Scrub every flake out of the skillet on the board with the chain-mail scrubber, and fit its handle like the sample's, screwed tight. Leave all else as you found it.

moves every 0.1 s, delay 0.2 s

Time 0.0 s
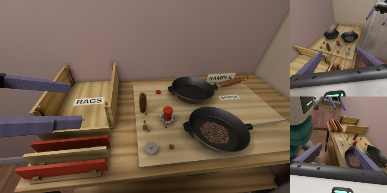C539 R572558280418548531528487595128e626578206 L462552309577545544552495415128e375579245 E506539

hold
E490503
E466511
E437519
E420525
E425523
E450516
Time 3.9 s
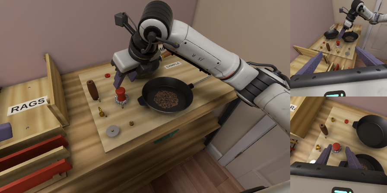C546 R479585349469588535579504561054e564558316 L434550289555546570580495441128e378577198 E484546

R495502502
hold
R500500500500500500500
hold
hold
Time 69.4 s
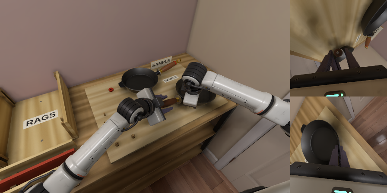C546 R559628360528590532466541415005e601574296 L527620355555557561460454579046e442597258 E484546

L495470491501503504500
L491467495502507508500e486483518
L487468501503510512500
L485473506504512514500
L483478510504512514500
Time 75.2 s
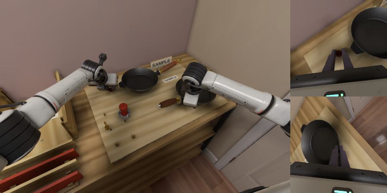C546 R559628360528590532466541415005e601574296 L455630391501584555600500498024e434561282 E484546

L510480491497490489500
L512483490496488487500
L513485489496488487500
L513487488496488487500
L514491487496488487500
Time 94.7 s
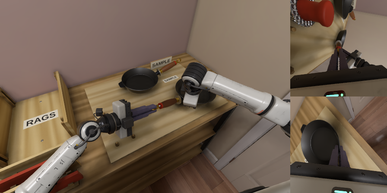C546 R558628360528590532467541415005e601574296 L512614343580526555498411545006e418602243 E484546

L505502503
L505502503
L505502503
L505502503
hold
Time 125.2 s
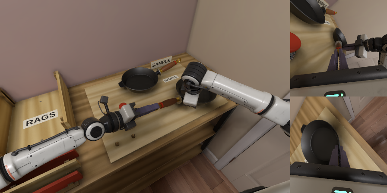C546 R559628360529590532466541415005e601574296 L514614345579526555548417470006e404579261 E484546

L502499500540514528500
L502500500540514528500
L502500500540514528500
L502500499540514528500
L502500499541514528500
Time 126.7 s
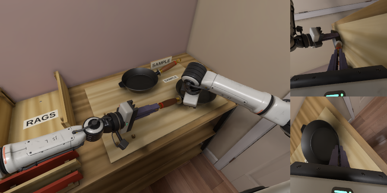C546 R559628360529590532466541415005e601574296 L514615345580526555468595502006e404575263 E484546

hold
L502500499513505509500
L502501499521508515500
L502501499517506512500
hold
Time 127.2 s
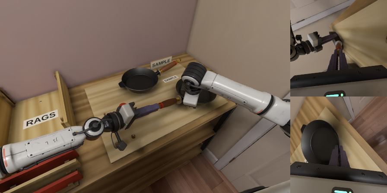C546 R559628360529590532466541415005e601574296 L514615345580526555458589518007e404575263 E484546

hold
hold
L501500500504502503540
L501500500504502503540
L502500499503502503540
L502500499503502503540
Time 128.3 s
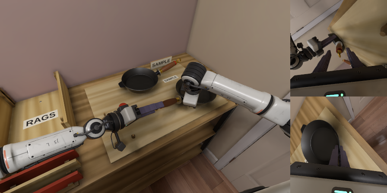C546 R559628360529590532466541415005e601574296 L515615344580526554454585526060e404575264 E484546

L488497492
L482492488
L477487485
R500499499500498500500 L479481485e475471495
R501495497502494499500 L484475488e480458504
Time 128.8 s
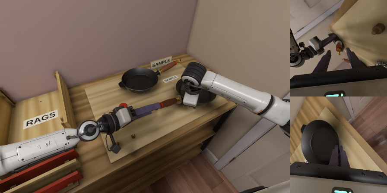C546 R559628360529590532466541415005e601574296 L509612340580526554454585526060e396570260 E484546

R502493494503489499500 L488470491e486453507
R503492492503484499500 L490469491e489456504
R504492492503482499500 L491473492e489467498
R503493493503482499500 L492479493e492479496
R503493494503482500500 L495486495e494487496
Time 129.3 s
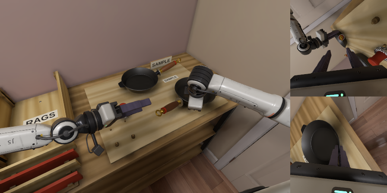C546 R560628357523590537483542411005e609571290 L500598334580526554454585526060e387548261 E484546

R503494494502482500500
R504494495502482499500 L500499499
R503495495502482500500
R502495496503482500500
R502492496503482500500
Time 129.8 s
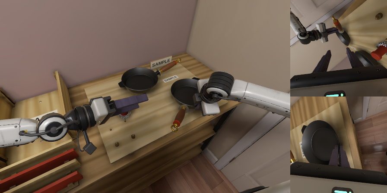C546 R562627353508590543514542410005e620562282 L498593333580526554454585526060e386544260 E484546

R502491497502482500500
R503493499502482500500
R502495500503482501500
R502496500502482501500
R501495501502483501500
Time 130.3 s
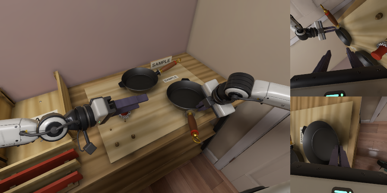C546 R564627352492590543545542421005e627553276 L498593333580526554454585526060e386544260 E484546

R499495501502483501500
R499495502502482501500
R499495504502482501500
R498495504503482502500
R497495504502482502500
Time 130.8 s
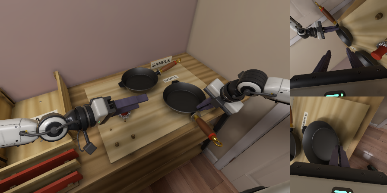C546 R564627353478590538569542440005e629550274 L498593333580526554454585526060e386544260 E484546

R497495505502482501500 L500499499
R496495505502482501500
R495496505502483502500
R494496505501483502500
R494495507502483502500
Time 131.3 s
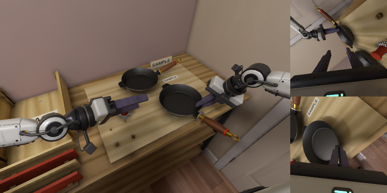C546 R563627355466590528585542468005e627552276 L498593333580526554454585526060e386544260 E484546

R492495506502482502500
R491494506501482502500
R490494506501483502500
R489495506501483502500
R488495505500483502500
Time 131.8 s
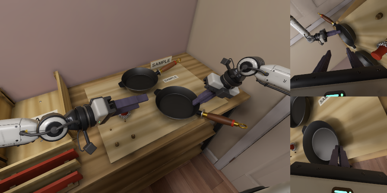C546 R559626359459590515591541499005e621558284 L498593333580526554454585526060e386544260 E484546

R487495505500483502500
R487495505500483502500
R486495504500482502500
R485495504500482502500
R484495504500483502500
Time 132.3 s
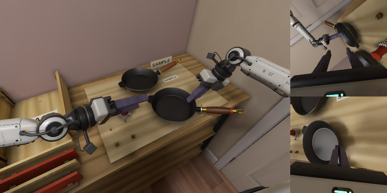C546 R552626363457590500586541530005e610563294 L498593333580526554454585526060e386544260 E484546

R484495504499483502500
R483494503499483501500
R482494502499483501500
R481495502499483501500
R480495501499483502500
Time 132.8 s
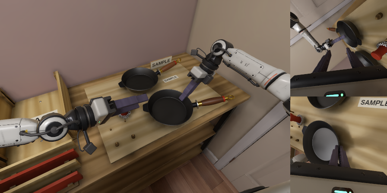C546 R543625365461591487571539559005e595563305 L498593333580526554454585526060e386544260 E484546

R482498500499485502500
R487505499498488501500
R492510499499493500531
R496506499
hold
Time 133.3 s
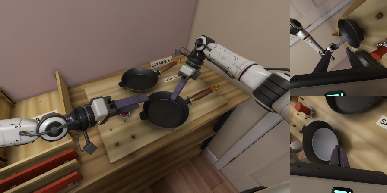C546 R535627366465590475551541576005e580561312 L498593333580526554454585526060e386544260 E484546

R500501499
hold
R502503500500500500500
R502502501500500500500
hold
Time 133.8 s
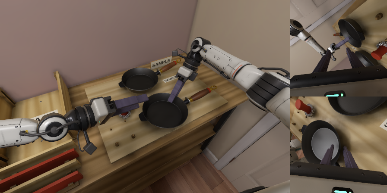C546 R534628366465590475550541576036e580562312 L498593333580526554454585526060e386544261 E484546

hold
hold
R500500500
R500498500
R503492502
R506484504
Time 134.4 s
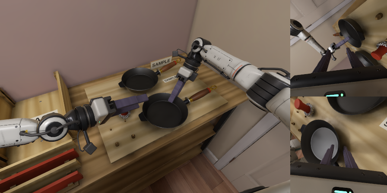C546 R534628366465590475550541576036e580562312 L498593333580526554454585526060e386544261 E484546

R508477506
R509472506500500500524
R507467505
R505462504
R503461502
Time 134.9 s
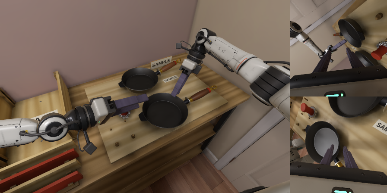C546 R538617369465590475550540576036e582555314 L498593333580526554454585526060e386544261 E484546

R502464501
R502473501
R501482501
R500491500
hold
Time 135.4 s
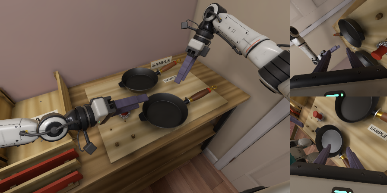C546 R539599370465590475550540576060e582547315 L498593333580526554454585526060e386544261 E484546

hold
hold
hold
hold
hold
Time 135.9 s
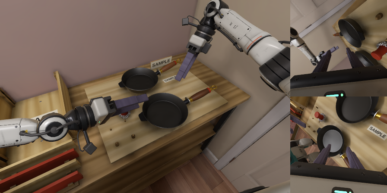C546 R539597370465590475550541576060e582547315 L498593333580526554454585526060e386544261 E484546

hold
hold
hold
hold
hold
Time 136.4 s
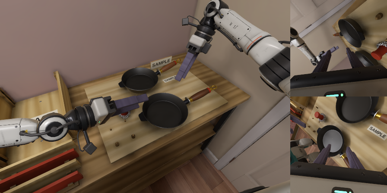C546 R539597370465590475550541576060e582547315 L498593333580526554454585526060e386544261 E484546

done
